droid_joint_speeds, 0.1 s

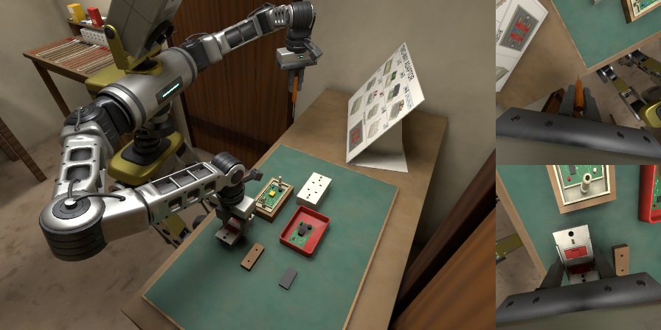R joints 96 50 -107 118 -92 78 -12, 381 -185 43, 0 0 -100, 98 -17 0, 51. L joints 108 55 -84 107 106 -107 4, 400 240 236, 0 1 -100, -79 -62 0, 15. Torso joints 365. Base. Camera 618 -555 668, -33 65 -68, 91 41 -5

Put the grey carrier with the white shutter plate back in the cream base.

[0.18, 0.03, 0.16, 0.04, 0.24, 0.21, -0.02, 0.63, 0.00, 0.00, 0.00, 0.00, 0.00, 0.00, 0.00, 1.00, 0.000, 0.000, 0.000, 0.00]
